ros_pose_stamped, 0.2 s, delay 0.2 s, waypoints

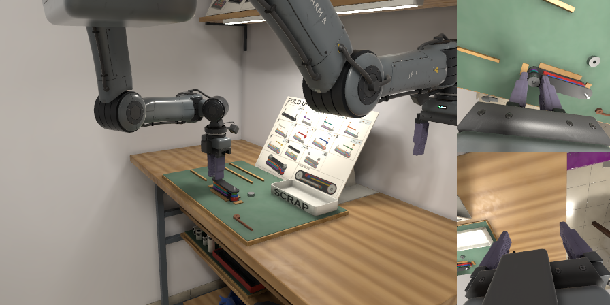R 637 -194 224, 0 0 -100, 0 -100 0, 94. L 370 347 63, 0 0 -100, 14 -99 0, 25. Base. Camera -161 -628 452, 49 83 -28, 86 -51 0
right_pose: {position: {x: 0.6366, y: -0.1939, z: 0.2239}, orientation: {x: 1.000, y: 0.000, z: 0.000, w: 0.000}}
right_gripper: {position: 0.0940}
left_pose: {position: {x: 0.3696, y: 0.3470, z: 0.0634}, orientation: {x: -0.998, y: -0.069, z: 0.000, w: 0.002}}
left_gripper: {position: 0.0250}
base: {forward: 0.0000, left: 0.0000, turn_left: 0.000}

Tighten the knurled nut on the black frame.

right_pose: {position: {x: 0.6365, y: -0.1938, z: 0.2239}, orientation: {x: 1.000, y: 0.000, z: 0.000, w: 0.000}}
left_pose: {position: {x: 0.3698, y: 0.3474, z: 0.0636}, orientation: {x: -0.997, y: -0.071, z: 0.000, w: 0.002}}
left_gripper: {position: 0.0352}
base: {forward: -0.0004, left: 0.0005, turn_left: 0.000}
